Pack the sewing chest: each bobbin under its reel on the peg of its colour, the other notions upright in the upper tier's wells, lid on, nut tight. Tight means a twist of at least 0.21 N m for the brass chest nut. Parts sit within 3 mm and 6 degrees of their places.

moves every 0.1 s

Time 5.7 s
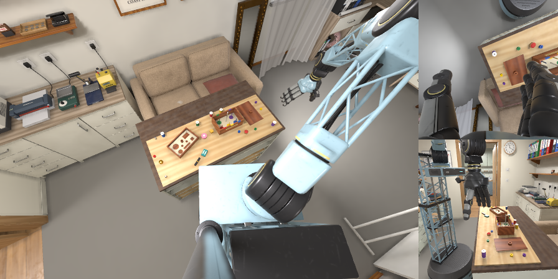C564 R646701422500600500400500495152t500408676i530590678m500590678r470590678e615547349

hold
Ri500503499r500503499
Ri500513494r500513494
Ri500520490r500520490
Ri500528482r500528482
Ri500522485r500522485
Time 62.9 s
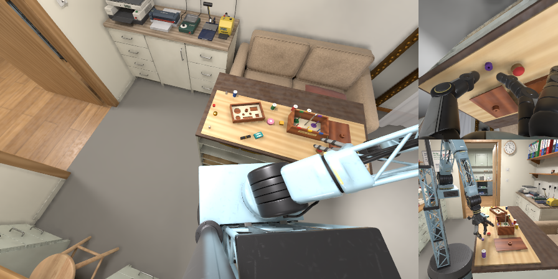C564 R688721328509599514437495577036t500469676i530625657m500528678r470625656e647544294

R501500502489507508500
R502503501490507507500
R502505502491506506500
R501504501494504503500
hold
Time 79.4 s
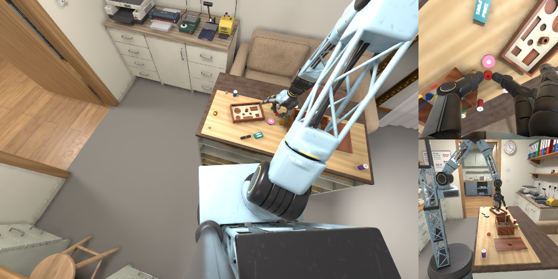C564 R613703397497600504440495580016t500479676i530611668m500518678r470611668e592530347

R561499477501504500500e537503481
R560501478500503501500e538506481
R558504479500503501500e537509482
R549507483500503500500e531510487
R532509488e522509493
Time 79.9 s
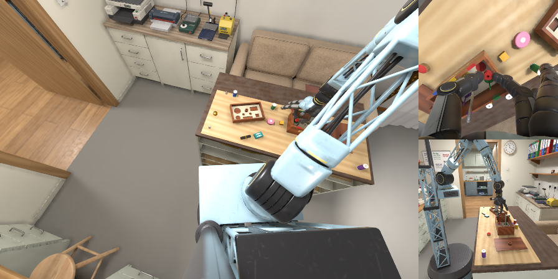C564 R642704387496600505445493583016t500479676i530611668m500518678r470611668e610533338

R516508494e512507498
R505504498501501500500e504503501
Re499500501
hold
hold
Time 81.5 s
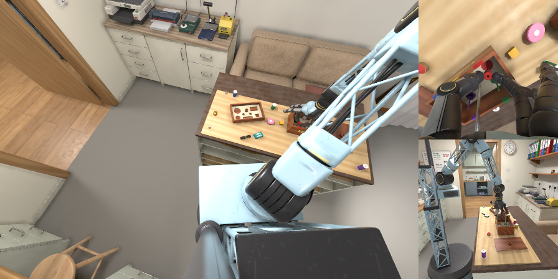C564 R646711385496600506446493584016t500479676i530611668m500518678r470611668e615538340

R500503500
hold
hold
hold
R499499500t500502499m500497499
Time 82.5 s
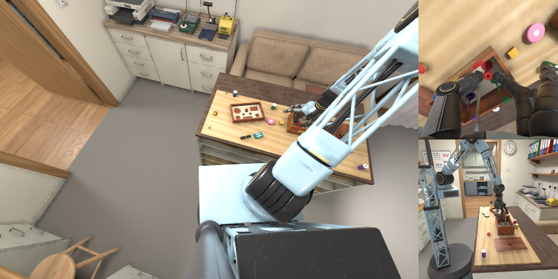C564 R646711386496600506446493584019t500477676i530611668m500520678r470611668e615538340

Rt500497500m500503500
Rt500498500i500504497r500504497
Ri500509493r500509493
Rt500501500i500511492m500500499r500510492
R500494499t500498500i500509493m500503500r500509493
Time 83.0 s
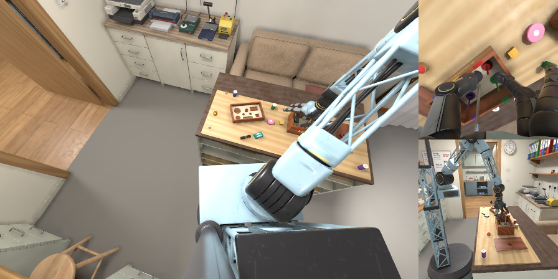C564 R646711386496600506446493584023t500476676i530621661m500522678r470619661e615538340

R500486500t500494500i500506495m500506500r500506495
R502480511500499500500t500491500m500509500
R506479530500498500500i500504496r500501499
R509485546499497500500m500505500r500503497
R510492553499496500500
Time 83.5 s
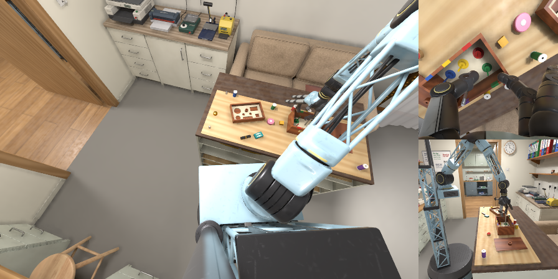C564 R648702398496600505443493582040t500467676i530621660m500531678r470622659e611536341

R510500553500496500500i500503497
R511505553501497500500
R510514549500497500500
R508524544500497500500
R506527530i500503497
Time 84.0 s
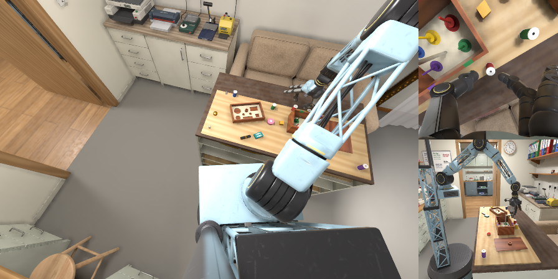C564 R654709422495600504439494579041t500467676i530620661m500531678r470622659e613551354

R503523515
R501514504
Ri500503497
hold
Ri500503497
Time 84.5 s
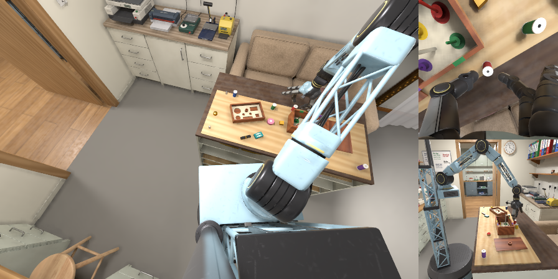C564 R654714425495600505439493579041t500467676i530618663m500531678r470622659e615557358

Ri500506494
hold
hold
R500506500t500503500m500498500r500502498
R500512500t500506500m500495500
R500516500
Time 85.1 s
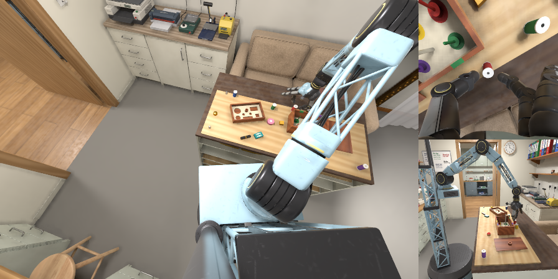C564 R654717425495600505439493579036t500470676i530619662m500529678r470622660e615558358

R500515500t500506500m500495500r500503497
R500511500t500506500m500495500
R500507500t500506500m500495500
Rt500506500m500495500
Rt500506500m500495500
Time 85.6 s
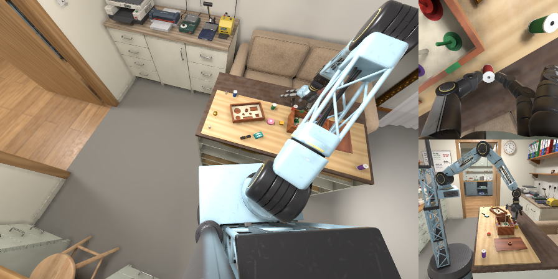C564 R654721425495600505439493579024t500477676i530619662m500523678r470621660e617562360

Rt500502499i500505495m500496499r500503497
Rt500502499i500502498m500495498r500500499
Rt500502498i500501499r500498501
Ri500499500r500498501
hold
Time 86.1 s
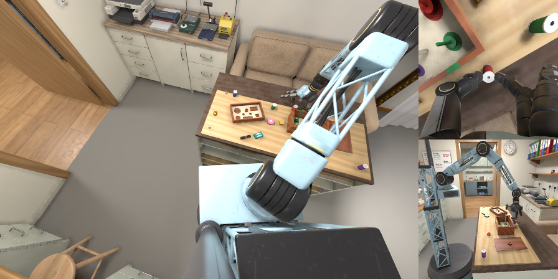C564 R654721425495600505439493579022t500477676i530614666m500523678r470614666e617562360

hold
R500490500i500503497r500504497
R500477499
R499459494
R497448485e485459479
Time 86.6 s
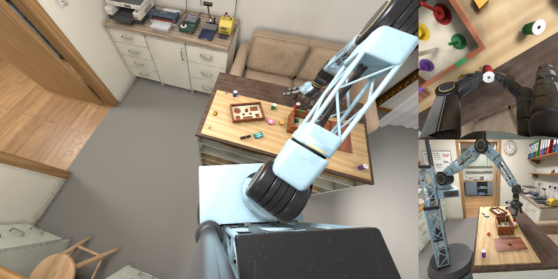C564 R654710423496600506439493579022t500477676i530611668m500523678r470615665e615556356

R494448472
R491457459
R490473447
R490486441
R488501440
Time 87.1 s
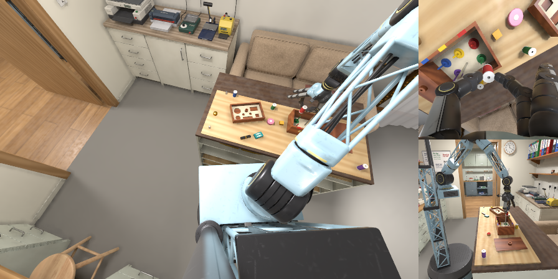C564 R649695400496600506438493579022t500477676i530611668m500523678r470615665e609535341

R489509445
R492513459
R496511476
R498508490
hold
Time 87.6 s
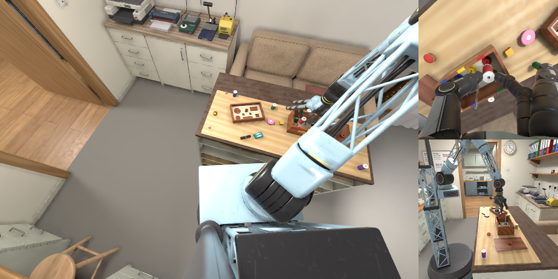C564 R646700385496600506439493579022t500477676i530611668m500523678r470615665e612531334

hold
R500499500
hold
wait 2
R499503500
R499507501
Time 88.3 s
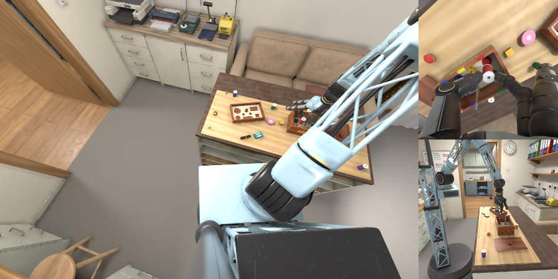C564 R646700385495600505439493579022t500477676i530611668m500523678r470615665e612532334

R499508501
R499506501
R499505500
R500506499
R500510500
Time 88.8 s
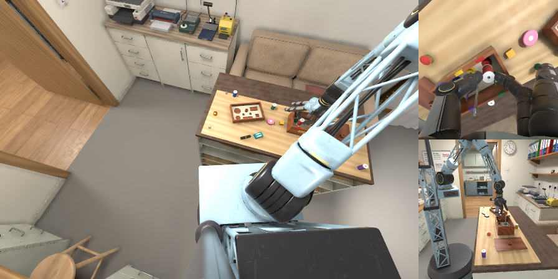C564 R646704385495600505439493579022t500477676i530611668m500523678r470615665e613534336

R500514500
R500516500
R500516500
R500511500
R500506500
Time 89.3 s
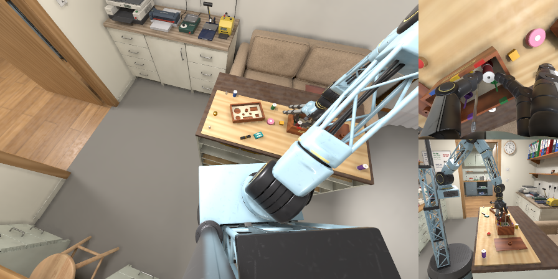C564 R646711386495600505439493579022t500477676i530611668m500523678r470615665e616539339

hold
hold
hold
Rt500502500i500505497m500497499r500501499
R500499500t500501500i500502499m500499500
R500498500t500499500i500499500m500501500r500501500
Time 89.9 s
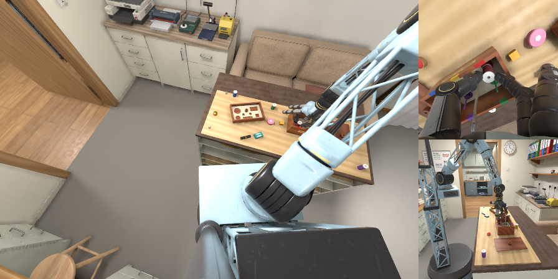C564 R646711385495600505439493579023t500477676i530613667m500523678r470614666e617539339

R500498500i500498502
Rt500499500i500497502m500501500
Rt500499500i500501500m500501500r500501499
Rt500497500m500502500
hold
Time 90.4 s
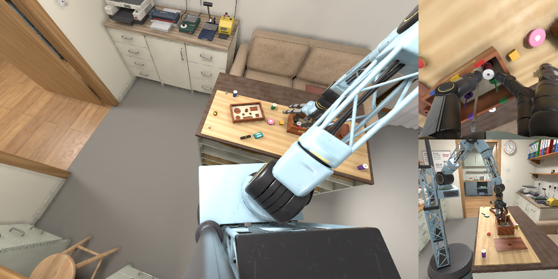C564 R646711385495600505439493579027t500475676i530612668m500525678r470615665e616539339

Ri500506496r500504497
R500494500t500497500i500509493m500501500r500507495
R500484500t500494500i500508493m500504500r500508494
R502467502500499500500t500494500m500506500r500505495
R506451506t500495500i500505496r500503497
